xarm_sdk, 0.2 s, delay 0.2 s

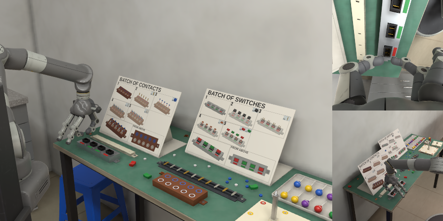R 612 -80 59, -5 4 -100, -84 53 7, 16, tips 0 -21 158, 30 118 162, 0 18 160, -30 118 162. Base. Camera -936 -588 760, 93 8 -35, 8 -100 -1
arm.set_servo_cartesian([612.5, -79.7, 59.3, 176.2, 0.2, -122.2])
arm.set_gripper_position(87)
arm.move_thumb(0.0, -21.0, 158.3)
arm.move_index(30.3, 117.7, 162.1)
arm.move_middle(0.0, 18.0, 159.9)
arm.move_ring(-30.3, 117.8, 162.3)
base.move(0.0, 0.0, 0.0)

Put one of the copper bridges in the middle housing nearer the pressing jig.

arm.set_servo_cartesian([623.5, -68.6, 77.1, 176.2, 0.7, -95.4])
arm.set_gripper_position(106)
arm.move_thumb(0.0, -22.7, 158.3)
arm.move_index(30.3, 123.8, 157.0)
arm.move_middle(0.0, 19.6, 159.9)
arm.move_ring(-30.3, 124.7, 156.9)
base.move(-0.1, 0.0, 0.0)
